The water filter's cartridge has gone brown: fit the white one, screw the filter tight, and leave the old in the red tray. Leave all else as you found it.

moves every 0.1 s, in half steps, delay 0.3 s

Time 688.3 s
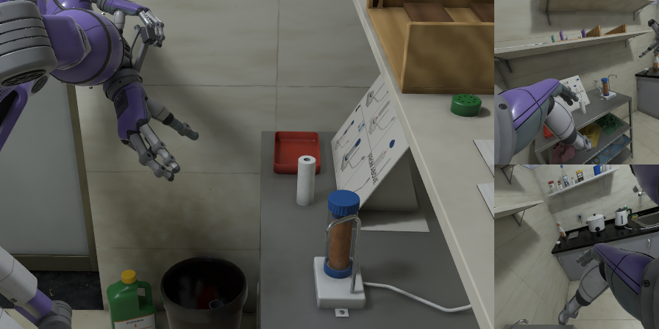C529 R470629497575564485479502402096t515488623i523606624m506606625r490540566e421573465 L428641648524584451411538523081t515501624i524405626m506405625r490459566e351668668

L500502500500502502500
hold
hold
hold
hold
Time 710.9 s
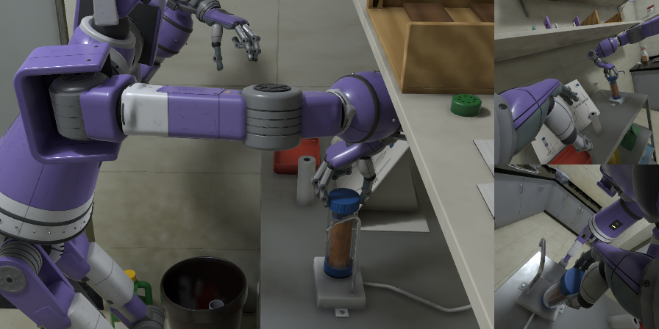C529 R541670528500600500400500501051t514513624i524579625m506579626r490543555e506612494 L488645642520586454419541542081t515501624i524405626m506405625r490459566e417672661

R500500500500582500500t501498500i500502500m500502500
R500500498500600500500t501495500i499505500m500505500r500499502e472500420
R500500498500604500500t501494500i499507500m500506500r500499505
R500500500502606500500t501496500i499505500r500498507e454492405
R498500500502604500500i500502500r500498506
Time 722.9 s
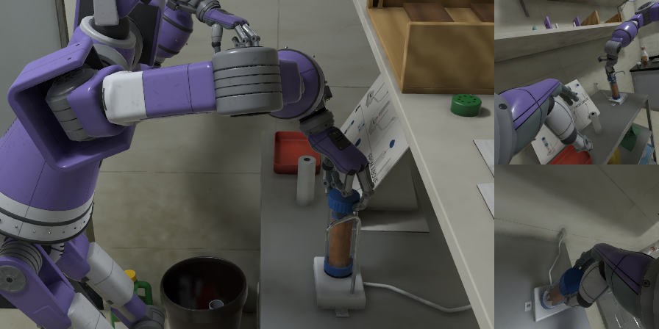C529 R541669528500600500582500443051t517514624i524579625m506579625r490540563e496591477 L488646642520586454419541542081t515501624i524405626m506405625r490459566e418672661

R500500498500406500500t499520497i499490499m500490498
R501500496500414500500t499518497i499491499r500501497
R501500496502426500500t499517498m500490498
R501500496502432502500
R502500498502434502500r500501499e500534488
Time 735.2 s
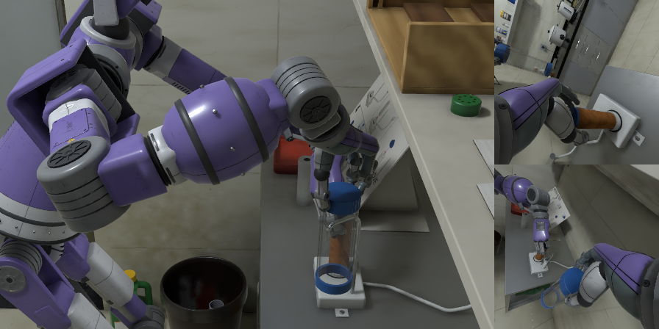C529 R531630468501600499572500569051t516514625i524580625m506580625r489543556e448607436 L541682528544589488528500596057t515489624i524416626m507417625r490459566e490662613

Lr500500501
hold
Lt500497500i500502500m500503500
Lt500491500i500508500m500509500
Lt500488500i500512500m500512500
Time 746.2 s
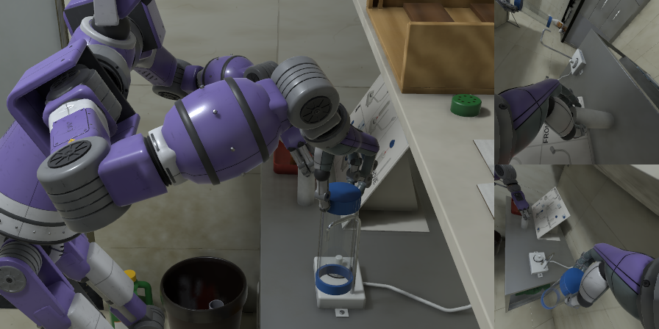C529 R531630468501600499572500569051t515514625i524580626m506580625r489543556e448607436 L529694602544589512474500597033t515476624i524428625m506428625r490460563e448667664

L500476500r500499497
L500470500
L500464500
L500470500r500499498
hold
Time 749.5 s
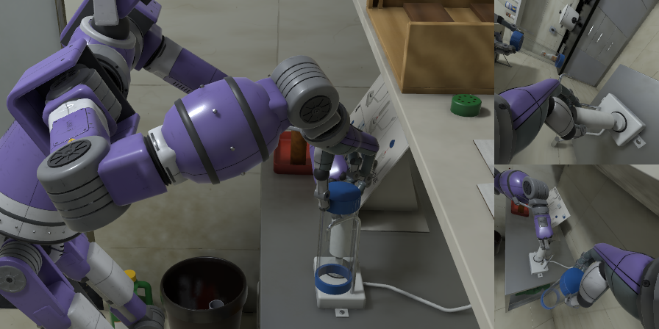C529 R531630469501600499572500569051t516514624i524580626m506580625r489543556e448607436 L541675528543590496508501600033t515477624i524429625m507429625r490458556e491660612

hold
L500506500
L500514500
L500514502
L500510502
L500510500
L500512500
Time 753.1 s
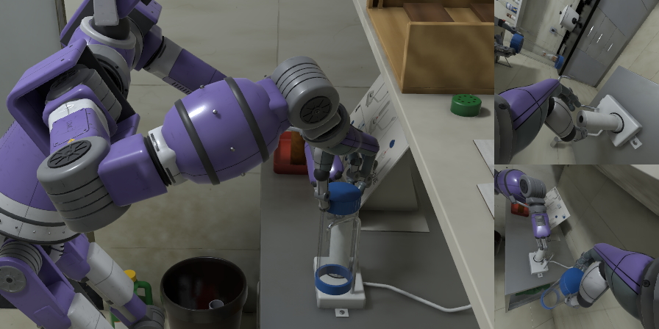C529 R531630468501600499572500569051t516514624i524580626m506580625r489543556e448607436 L538674530543590496506502600047t515484624i524421625m507421625r490459558e490662613

R500498502 L481488602492466511500
L483494603492466513500r500500501
L484498605492466513500
L488502605492466513500
L488504603494466515500
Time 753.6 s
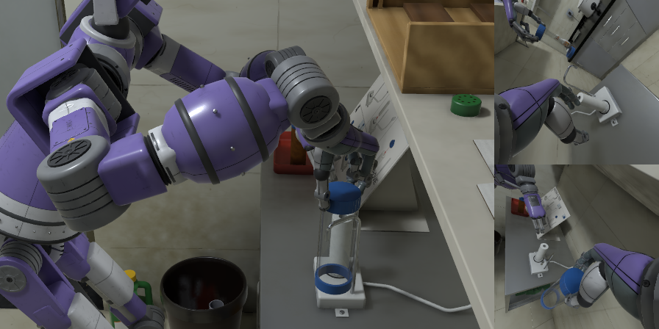C529 R531630469501600499572500569051t516514624i524580626m506580625r489543556e448607436 L533668552536593501481507598055t515488624i524418625m507418625r490460565e486663629

L490506606494466515500
L491510602492468513500
L492512604492466513500
L492512604494466513500
L494512604496466514500
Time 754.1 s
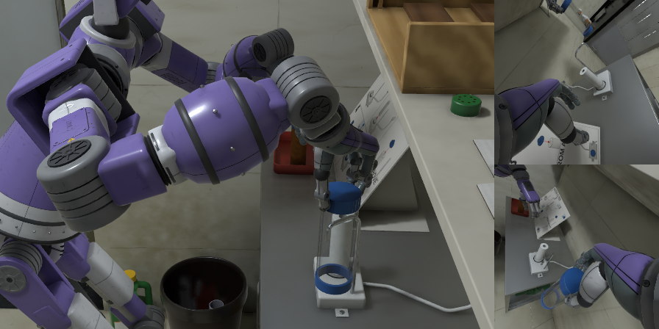C529 R531630469501600499572500569051t516514624i524580626m506580625r489543556e448607436 L530669581523597503450509586055t515489624i524418625m507418625r490460566e473664649

Rt501520497i498490498 L496512604496466512500
L497512602494468511500e444486541
L498512605494468511500e445484535
L500510605497468510500e451480532
Rt501522496i499489499m501489497 L501506603499468510500
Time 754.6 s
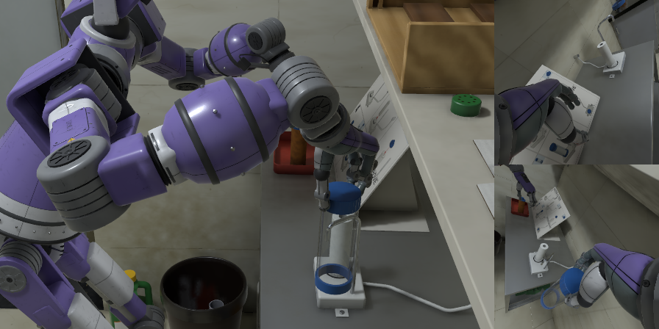C529 R531630469501600499572500569051t516514624i523580625m506580625r489543556e448607436 L528672609511599502425507565055t515489624i524418625m507418625r490460566e456661665

L502504605499466510500
L503498599497468508500
L502500561499480504500
L499500520
hold
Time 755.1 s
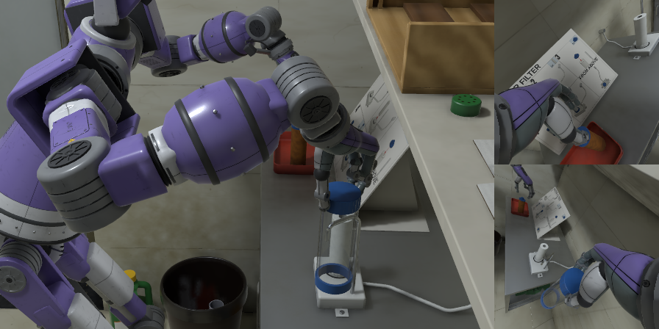C529 R531630469501600499572500569051t516514624i523580625m507580625r489543556e448607436 L527674638501600500408501539055t515489624i524418625m507418625r490460566e443655673

L500500498
hold
hold
L500500500
hold
hold
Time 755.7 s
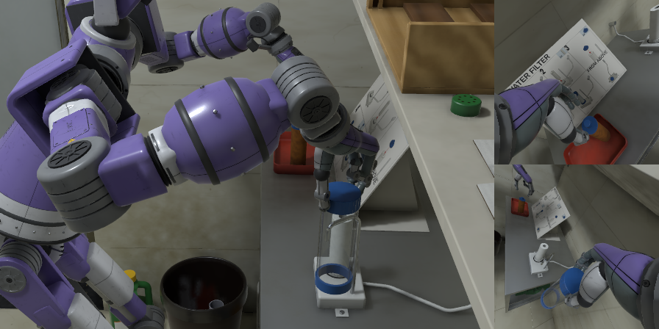C529 R531630469501600499572500569051t516514624i523580625m507580625r489543556e448607436 L528674643500600500406500534055t515489624i524418625m507418625r490460566e441654675

L500518500t500494500i500506500m500506500
L500536500t500489500i500511500m500511500
L500542500t500488500i500512500m500512500
L500536500t500497500i499502500m500501500
L500528498t501491498i499504499m499504499r500499498
L500518500t500498500i500502500m500502500r500500501
L500510500t500497499i500504499m500503499r500500501
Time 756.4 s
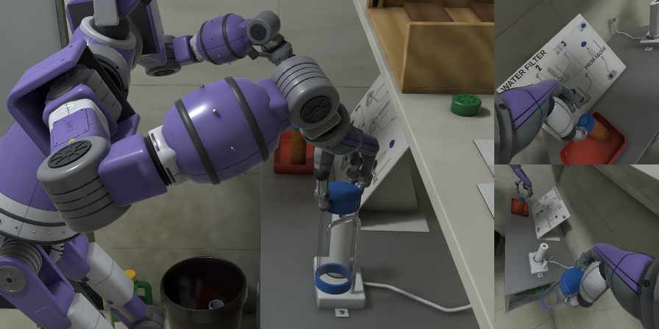C529 R531630469501600499572500569051t516514624i523580625m507580625r489543556e448607436 L528680643500600500406500534036t515479624i524428626m507428625r490460566e439656674

Lt500491498i499507499m500506498r500500498
Lt500499500i500501500m500501500r500500499
Lt500496500i500501500m500502500r500500499
Lt500506502i501496501m500497502r500500502
Lm500498501
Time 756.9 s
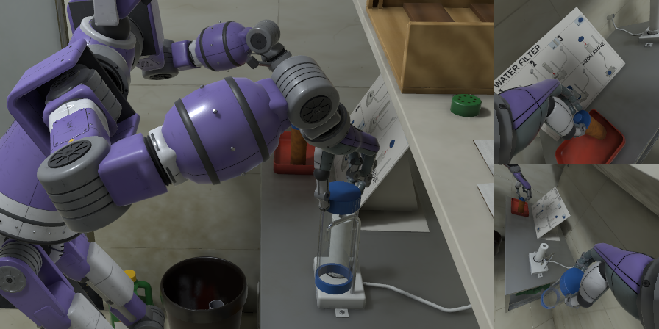C529 R531630469501600499572500569051t516514624i523580625m507580625r489543556e448607436 L528684643500600500406500534024t515472623i523434625m506432624r490460565e438658673

Lt500500501i500501501m500501501
Lt500495500i500505500m500505500
Lt500494500i500506500m500505500
Lt500495500i500506500m500506500
Lt500495500i500506500m500505500
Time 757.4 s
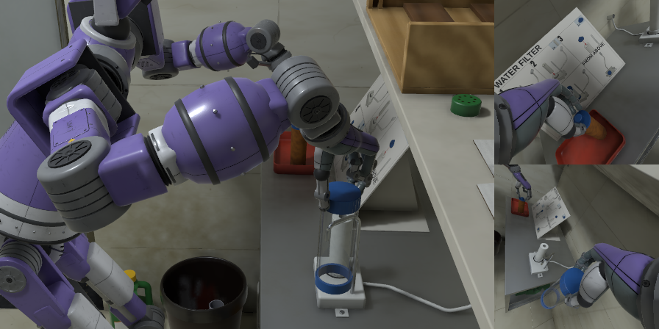C529 R531630469501600499572500569051t516514624i523580625m507580625r489543556e448607436 L528684643500600500406500534027t515474625i524432626m506432626r490460566e438658673

Lt500495500i500506500m500506500
Lt500497499i500502499m500502499
Lt500492497i499503498m500503498r500500498
Lt501486495i499505498m500505497r500500497
L500496500t501486495i499506498m499506497r500500497
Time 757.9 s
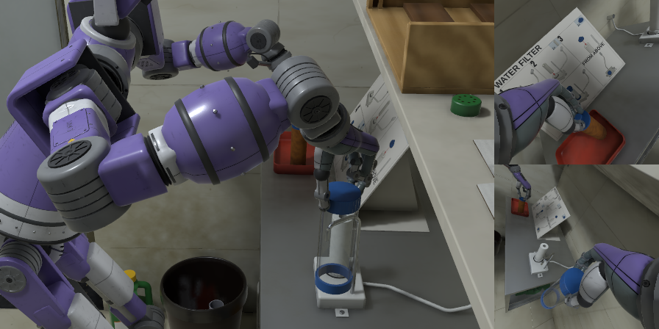C529 R531630469501600499572500569051t516514624i523580625m507580625r489543556e448607436 L528684643500600500406500534012t515468625i524441626m506440626r490460566e438657673

L500490500t501486496i499507498m499507497r500500497
L500480500t501487496m500508497r500500497
L498472500m500508497r500500497
L498466500r500500497
L500466500
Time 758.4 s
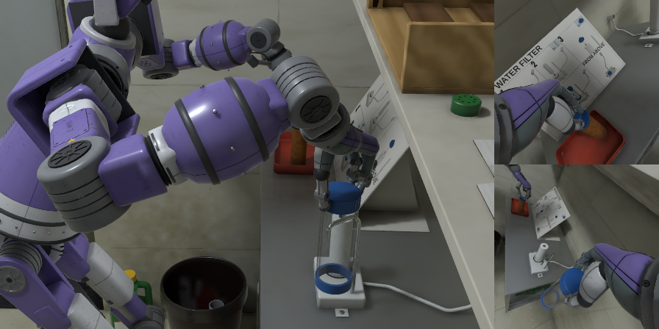C529 R531630469501600499572500569051t516514624i523580625m507580625r489543556e448607436 L528683643500600500406500534009t516465624i524441625m506440625r490460563e438657673

L500478500r500499497
hold
hold
Lr500499499
hold
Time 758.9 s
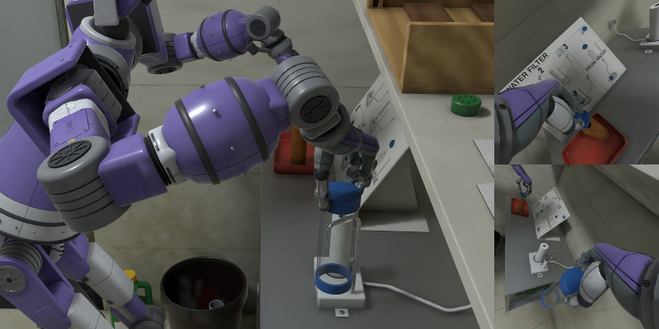C529 R531630469501600499572500569051t516514624i523580625m507580625r489543556e448607436 L528675642500600500406500534009t516465624i524442625m506440625r490459558e440654675

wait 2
L508496457500504500500
L515492413500508500500e554522473
L518490395500510500500e566528460
L516492393500510500500e568528457
L516492397500508500500
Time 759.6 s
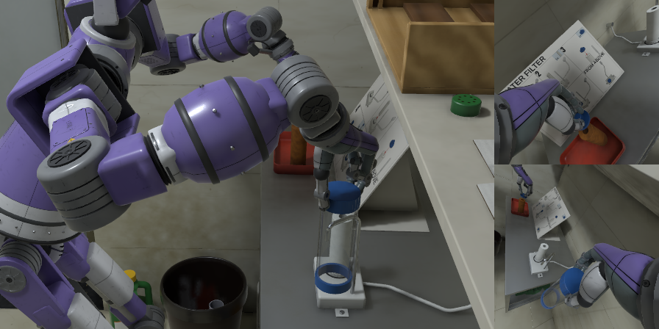C529 R531630469501600499572500569051t516514624i523580625m507580625r489543556e448607436 L529675636500600500407500536009t516465624i524442625m506440625r490458556e442655674

Rt502522496i499490499m499489497 L514492395500508498500
L514492395500510498500
L512494395498510500500
L512492395498510500500
L512492395498508500500
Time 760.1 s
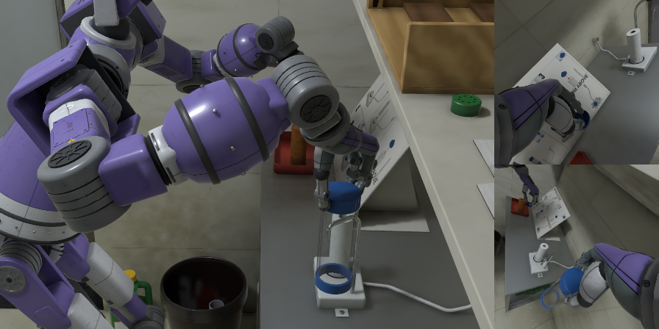C529 R531630469501600499572500569051t516514624i523580625m507580625r489543556e448607436 L533673608500600501410500544009t516465624i524442625m506440625r490458556e461661662

L512492393498508500500
L510492394498510500500
L510492396500510500500
L512492397500508498500
L512490393498506498500
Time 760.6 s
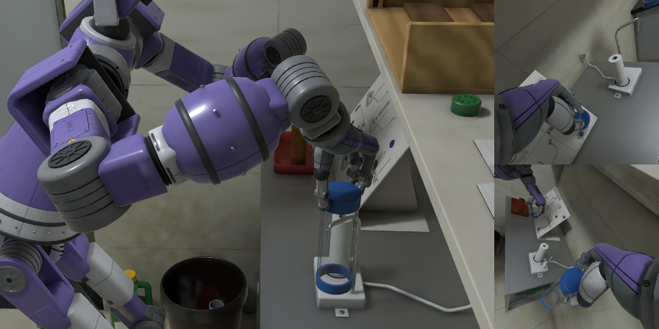C529 R531630469501600499572500569051t516514624i523580625m506580625r489543556e448607436 L536671579500600500414500551009t516465624i524442625m506440625r490458556e478664643

L512490395498506500500e538478428
L512492397498506500500e541456447
Rt500522496 L512494395e540452445
L512502397e529466429
L509506402
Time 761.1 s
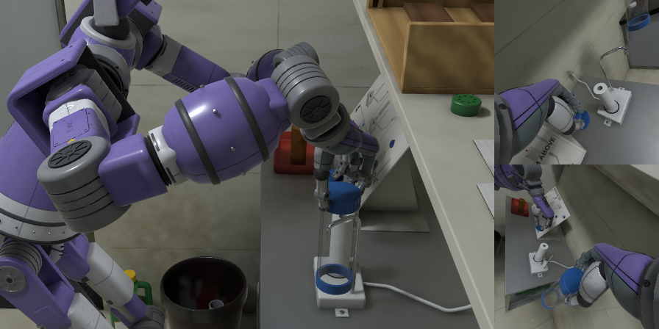C529 R531630468501600499572500569051t516514624i523580625m506580625r489543556e448607436 L539668550500600500418500557009t516465624i524442625m506440625r490458556e489661622

L506504440500498498500
L503502480
hold
hold
hold
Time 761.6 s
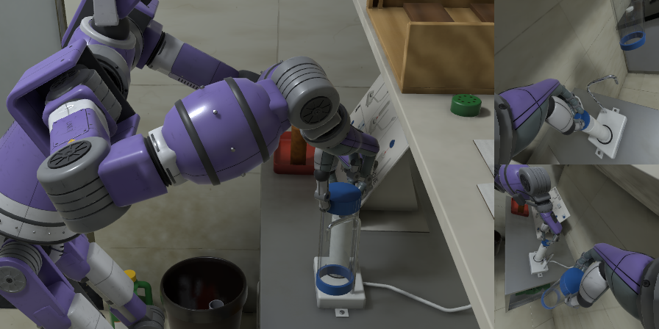C529 R531630468501600499572500569051t515514624i523580625m506580625r489543556e448607436 L541669528501600501418500557009t516465624i524442625m506440625r490458556e496653605

hold
hold
hold
L498506500
L498514498500500502500
L500514500
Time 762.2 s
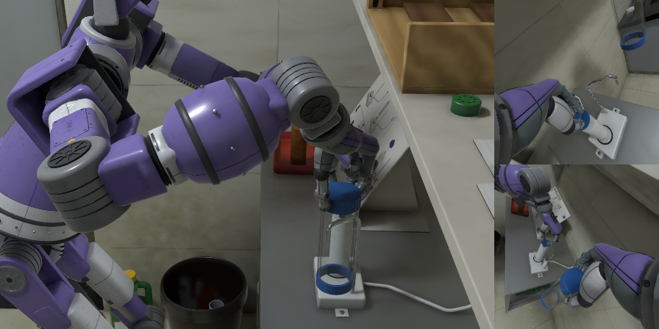C529 R531630469501600499572500569051t515514624i523580625m506580625r489543556e448607436 L541669528501600500418501557009t516465624i524442625m506440625r490458556e496653605

L500512500
L500512500
L500512500i498507497m500508496r500499499
hold
L500502500
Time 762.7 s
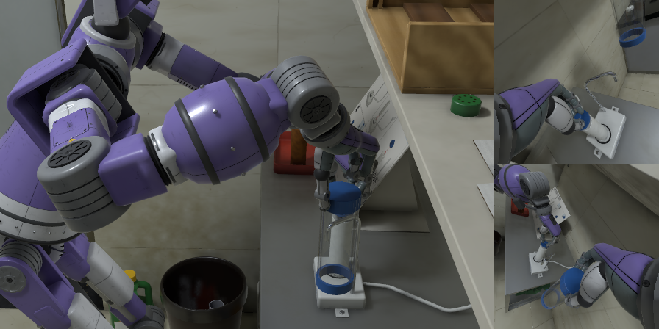C529 R531630469501600499572500569051t515514624i523580625m506580625r489543556e448607436 L541672528500600500418500557009t516465624i524442625m506440625r490458556e495654606

hold
hold
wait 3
L500506500
L500512500
hold
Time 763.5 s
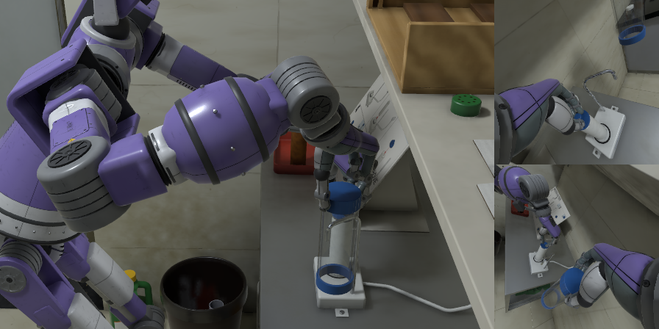C529 R531630469501600499572500569051t515514624i523580625m506580625r489543556e448607436 L541673528500600500418500557009t516466624i524442625m506440625r490457555e495655606

hold
L500502500
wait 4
L500500500t500493498i499503499m500504498
R497496506 Lt500499500i500500501m500501500
R490476531500504500500 L500498500t500501500i500499500m500499500
R480454560500510500500 L500494500t500501500i500499500m500498500
R473452579500514500500 L500476502t500502500i500498500m500498500
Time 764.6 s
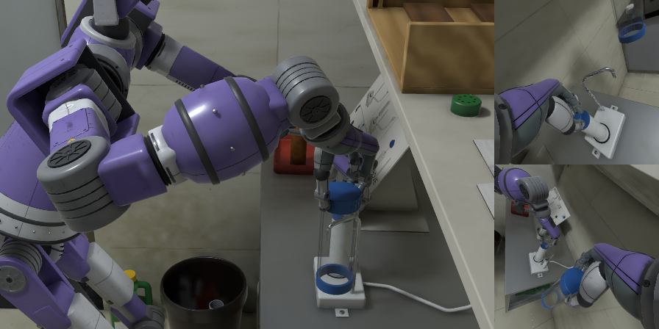C529 R531630469501600499572500569051t515514624i523580625m506580625r489543556e448607436 L541675528500600500418500557010t516466624i524442625m506440625r490457555e495656606

R473458585500514500500 L499456504498502500500t500502500i500497500m500497500
R474472587502516500500 L492454517494504499500t500508500i500491500m500492500r500502504
R480482592502518500500 L483462538490506499500t500513500i500486500m500487500r500503506
R490490593500520500500e530464516 L473476567484512498500t500517500i500483500m500484500r500503507
R501498597502522500500 L462488588476518497500t500518500i500482500m500483500r500501506
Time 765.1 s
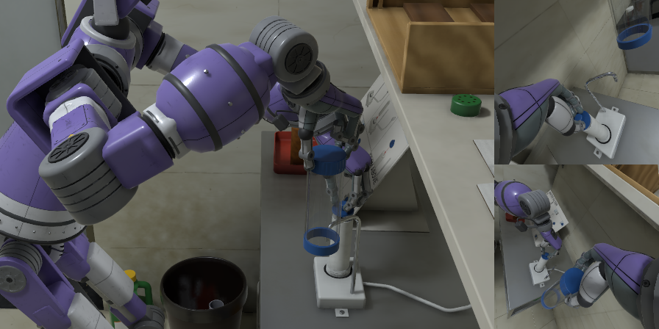C529 R526621484501600499578500563051t515514624i523580625m506580625r489543556e449604437 L541670528500600499418500558016t515469625i524439625m506437625r490457555e496654606

R520506591502526500500 L457494597474518497500t500518500i500482500m500483500r500500504
R537516584502528500500 L457496597476518497500t500514500i500486500m500486500r500500503
R553524574502528500500 L457494595476518497500m500492500
R560534564502526500500 L457494595474518497500r500500501
R561544558500524498500e564480553 L459494596474518497500
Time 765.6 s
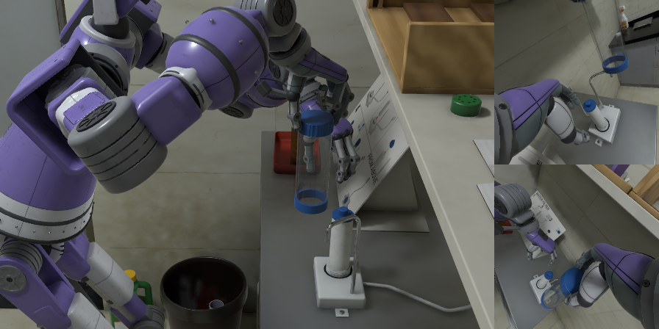C529 R525619509500600499589500546051t515514624i523580625m506580625r489543556e460595442 L533663546502598482426513566064t515493625i524414626m506414625r490460564e488661627

R554550549500520498500e554486549 L459496596476518499500
R532534530500512498500 L457496597476518499500
L462494590476516497500
R500498498 L477494555484510498500
hold
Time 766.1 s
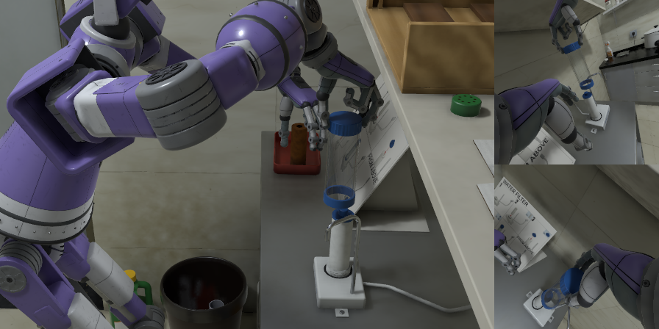C529 R540629527500600500597500524051t515514624i523580625m506580625r489543556e477589456 L522661571501592460438532572080t515501625i524406626m506406625r490460566e466665654

L502502502
hold
hold
hold
hold
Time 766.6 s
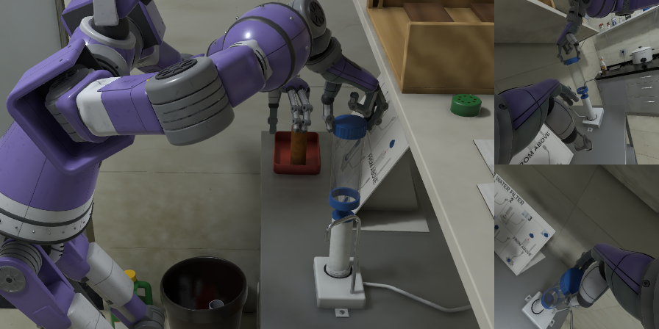C529 R541631528501600500597499522051t515514624i523580625m506580625r489543556e479589457 L516660582499587450444541572080t515501625i524406626m506406625r490460566e453664664

hold
R500516500
R500532500502502502500
R500538500
R500538500500500500500
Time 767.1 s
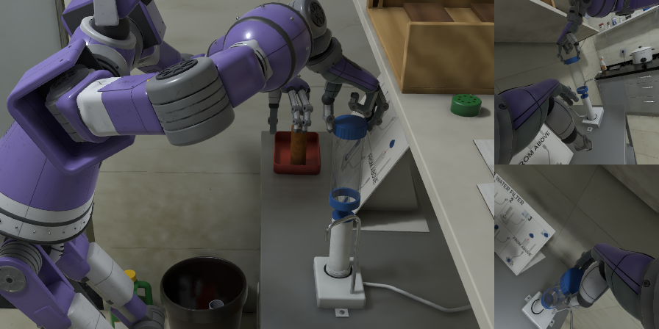C529 R541631528501600500597499522051t515514624i523580625m506580625r489543556e479589457 L516660583499587450444541572080t515501625i524406626m506406625r490460566e453664664

R500552500
R500566500
R500578500e507528495
R500584500e510530499
R500584500e512532500
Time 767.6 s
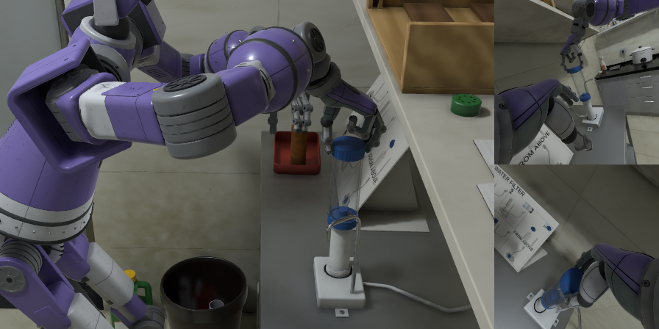C529 R541644528500600500598500522051t515514624i523580625m506580625r489543556e480593456 L516660583499587450444541572080t515501625i524406626m506406625r490460566e453664664

R500578500
R498550500
hold
R500500500
hold
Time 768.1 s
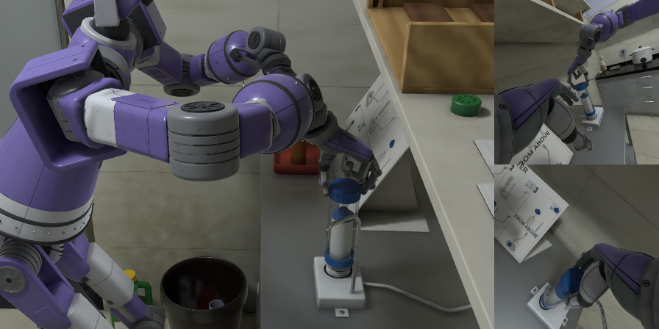C529 R541665528500600500598500522051t515514624i523580625m506580625r489543556e483602456 L516660583499587450444541572080t515501625i524406626m506406625r490460566e453664664

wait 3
R500502500
R500506500
R500510500
R500510500
R500510500
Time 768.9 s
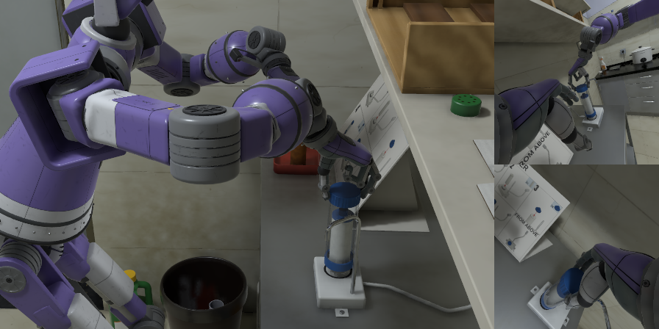C529 R541666528500600500598500522051t515514624i523580625m506580625r489543556e483603456 L516660583499587450444541572080t515501625i524406626m506406625r490460566e453664664

R500506500
R500504500
hold
hold
hold
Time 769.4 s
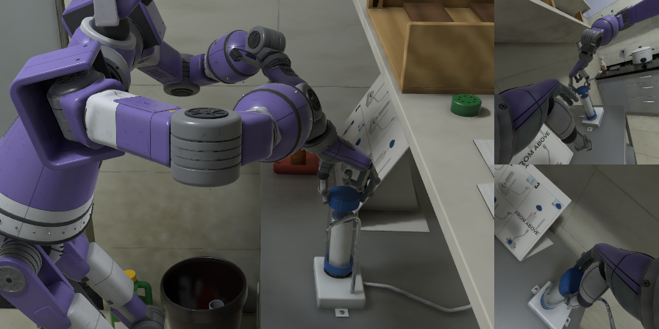C529 R541668528500600500598500522051t515514624i523580625m506580625r489543556e483605456 L516660583499587450444541572080t515501625i524406626m506406625r490460566e453664664

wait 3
R500504498500540500500
R500506498500580500500e542490548
R500506500500596500500
R500506498498596502500
R500504498498598502500e552502577 L500502498
R500506498498596500500
R500506500498596500500t501523496i499489499e538496578
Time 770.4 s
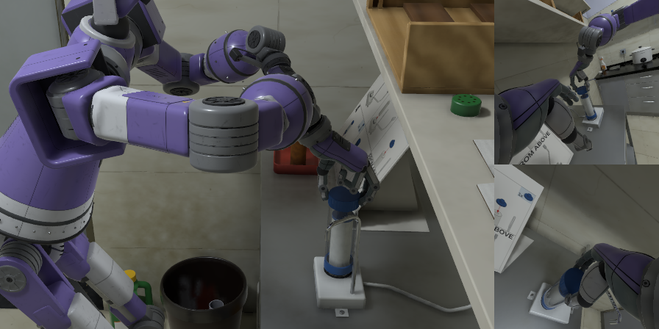C529 R541668528500600501597500476051t515514624i523580625m507580625r489543556e491603464 L516660583499587450444541572080t515501625i524406626m506406625r490460566e453664664

R498506500500598502500e531468587
R498506500498598502500e523456588
R498504500498590502500e515468573
R498504500500556500500
R498504500500520500500
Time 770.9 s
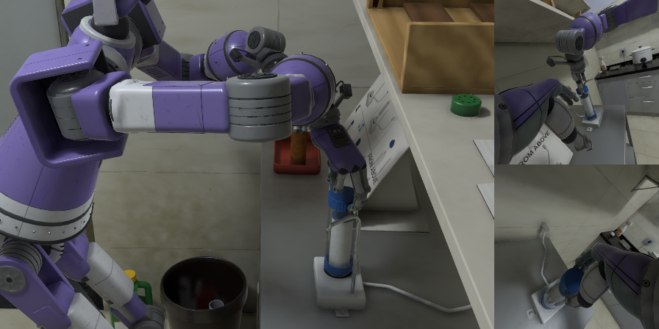C529 R541668528500600501542500409051t515514624i524579625m507580625r489543556e502601485 L516660582499587450444541572080t515501625i524406626m506406625r490460566e453664664

hold
hold
R498506500500498502500t502517498i499492499m500491499
R498506500500496502500t501506500i500497500m500497500
R498506500500496502500t500499500i500501500m500501500
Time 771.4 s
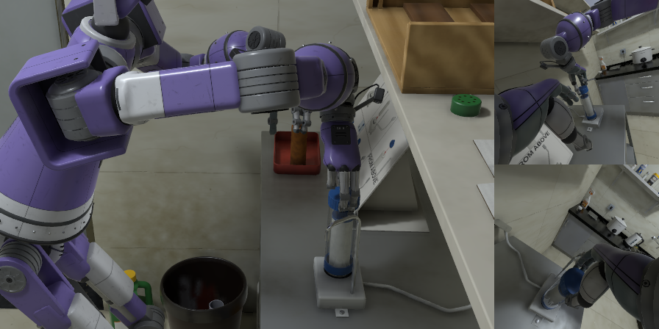C529 R542668528501600500500500400051t514514624i524579625m507580625r489543556e504597494 L516660582499587450444541572080t515501625i524406626m506406625r490460566e453664664

R498504500500488500500t499499500i500501500m500501500 L500500500
R500504498500454500500t499498500i500502500m500502500e489484474
R500502498502416500500t499498500i500502500m500502500
R498500500502398500500t500494500i500505500m500505500r500499502e472476436
R498498500500396500500i500506500m500505500r500499505
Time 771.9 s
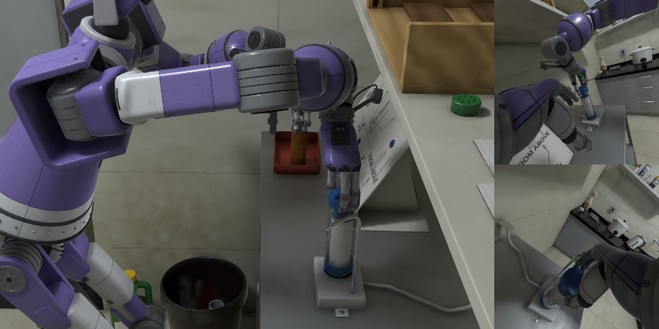C529 R541669528500600499505499400055t515512624i524581625m507582625r489543556e504597494 L516660583499587450444541572080t515501625i524406626m506406625r490460566e453664664

R500498500500396500500i500504500r501497506e461484426
R500500500500398500500t500499500r501498506
R500498500500396500500r500499505
R500500498502398500500e446508420
R500500498502400500500r500500502e447526425
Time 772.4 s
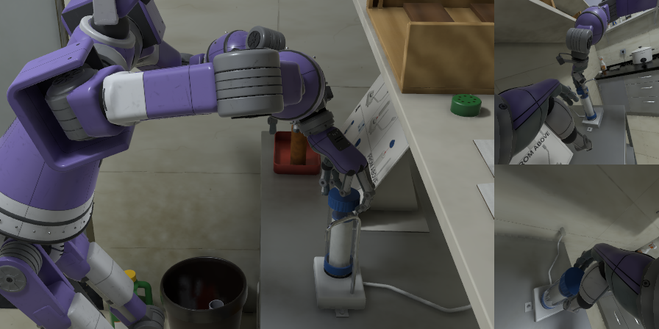C529 R541669528500600500581500441067t515506624i524587626m507587625r490541560e496592478 L516660583499587450444541572080t515501625i524406626m506406625r490460566e453664664

R500500498502400500500
R501500496502414500500
R502498498502426500500
R502500500502434500500
R504498499502434500500e500540486
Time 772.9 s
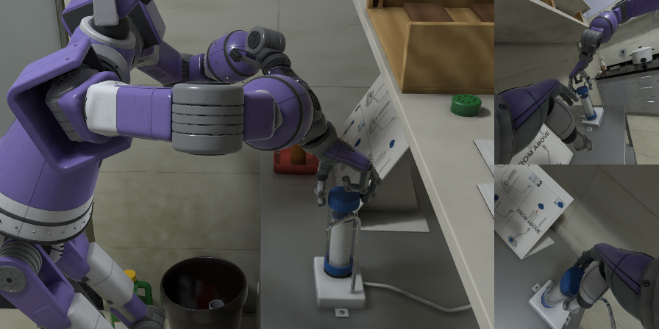C529 R541669528499600499595501532067t515505624i524588626m507587625r490540565e483596458 L516660582499587450444541572080t515501625i524406626m506406625r490460566e453664664

R504498499502432500500e506566489 Le500502500
R500500498500430500500e512572498
R500500500500418500500e522564513
R500504500500406500500
R500502500500396500500
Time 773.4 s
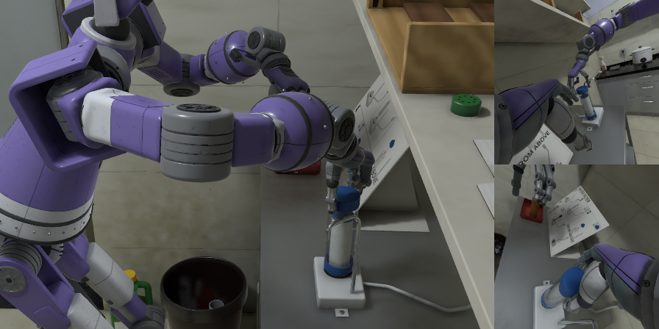C529 R541669528499600500555501583067t515505624i524588626m507587625r490540566e481604454 L516660583499587450444541572080t515501625i524406626m506406625r490460566e453665664

R500500502500396500500
R500500502500396500500e562506583
R500500502498394500500
R502498500498396500500e550490595
R502500500498394500500
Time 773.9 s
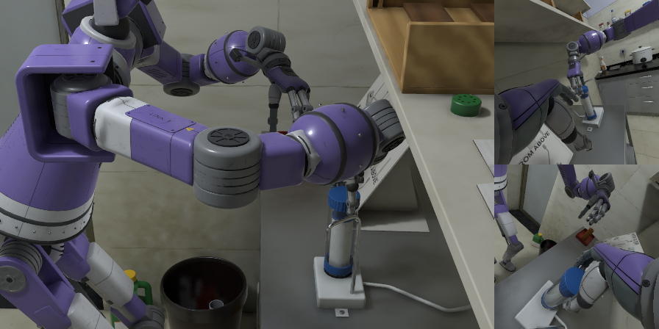C529 R541669528500600500472500596067t515505624i524588626m507587625r490540566e492616464 L516660582499587450444541572080t515501625i524406626m506406625r490460566e453664664

R502498500496396497500e534488591
R500500500496396497500e526476582
R500498498496432499500
R502498498494474499500
hold
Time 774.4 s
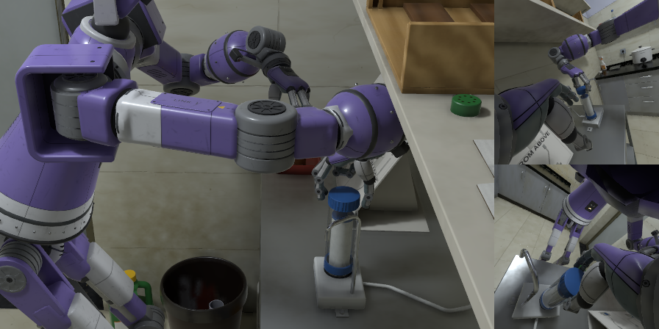C529 R541669528500600502404499530067t515505624i524588626m507587625r490540566e504615488 L516660583499587450444541572080t515501625i524406626m506406625r490460566e453664664

hold
R500500498
hold
Rt500501500i500499500m500498500
Rt500507500i500493500m500493500
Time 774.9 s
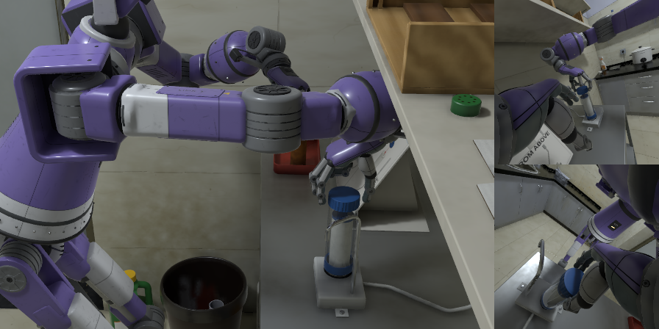C529 R541668528499600500400499500067t515505624i524588626m507587625r490540566e506613495 L516660582499587450444541572080t515501625i524406626m506406625r490460566e453664664

R500500500500502500500
R500500500500504500500t501507500i500497500m500497500
R500500500500506500500t501517498i499493499m499493499r500501498
R500500500500506500500t502527495i499488498m499488497r500500497
R500500500500510500500t502530494i499487498m499486497r500500497
R498500500500540500500t503531493i499485498m500484496r500500497e493496473
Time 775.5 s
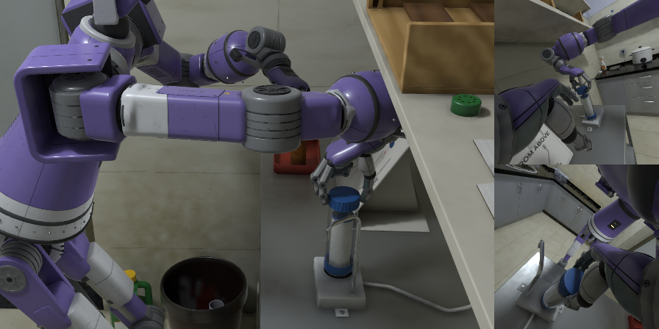C529 R541668528500600500400500501056t515511624i524581626m507582625r490540566e506613494 L516660583499587450444541572080t515501625i524406626m506406625r490460566e453664664

R498500500500578498500t503530493r500500497
R500500500500598500500t503528494i498487498m500485497r500500497
R500502498502604500500t503526495i498488499m500487498r500501497e463500410
R500502498502604500500t503523496i498489499m500488498r500501497
R500502500500602500500t502521497i499490499m500488498e445492408
